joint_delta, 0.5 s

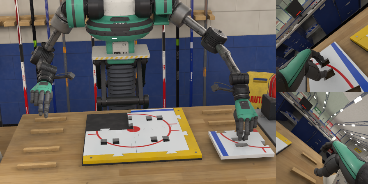R joints -6 35 -2 115 7 -38 25, 522 -312 152, 51 -8 -86, 86 4 50, 67, tips 15 6 124, 24 88 125, 6 88 125, -10 40 66, -21 39 59. L joints 41 49 -43 60 62 -39 1, 601 435 57, 5 -1 -100, -100 0 -5, 26, tips 15 -27 125, 24 -67 125, 6 -68 125, -10 -40 66, -21 -39 59. Torso joints 348. Base. Camera 1963 -50 785, -93 6 -36, 7 100 -2

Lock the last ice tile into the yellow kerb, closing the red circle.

R501500500499500500500501t500500500i500500500m500500500r500500499l500500500 L501489496485491509496499t500500500i500501500r500500500l500500499 B500500500
